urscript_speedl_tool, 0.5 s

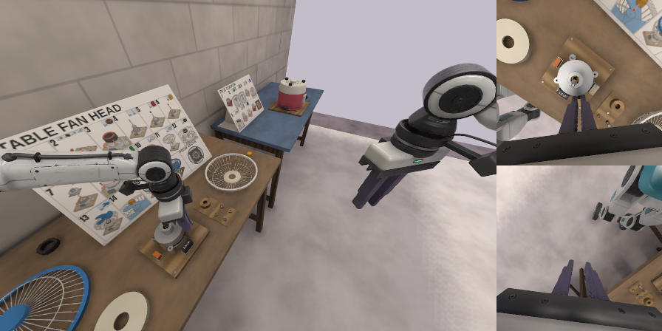R 288 341 238, 0 100 0, -98 0 -21, 28. L -192 490 253, 0 100 0, -29 0 96, 8. Base. Camera 569, 0 68 73, 100 0 0

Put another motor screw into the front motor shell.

speedl(in_tool([0.000, 0.000, 0.000, 0.00, 0.00, 0.00]), a=5) # right
rq_move(199) # right
speedl(in_tool([0.000, 0.000, 0.008, 0.00, 0.00, 0.00]), a=5) # left
rq_move(255) # left
set_base([0.000, 0.000, 0.000])
